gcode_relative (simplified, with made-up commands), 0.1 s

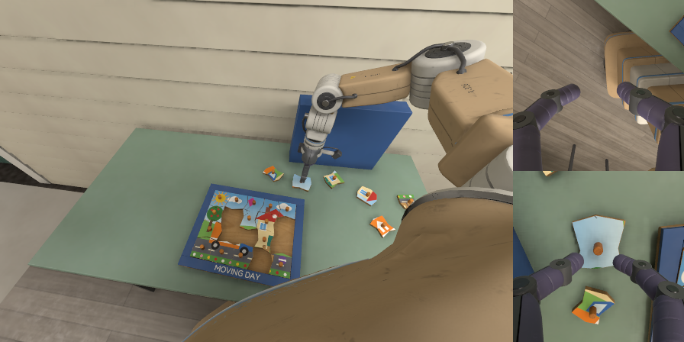R 368 -413 61, 0 0 -100, -63 78 0, 28, tips 0 -23 146, 0 22 147. L 319 288 327, 0 -1 -100, -4 -100 1, 35, tips 0 26 146, 0 -26 146. Base. Head -31 52. Camera 85 -40 628, 53 -32 -78, -52 -85 0

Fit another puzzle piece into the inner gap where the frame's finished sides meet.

T1 G91 G1 X0.5 Y0.3 Z-9.3 A0.0 B0.0 C0.0 S18.6
T1 M100 (thumb) 0.0 1.9 0.0
T1 M100 (index) 0.0 -2.1 0.0
T2 G91 G1 X0.0 Y0.0 Z0.0 A0.0 B0.0 C0.0 S35.6
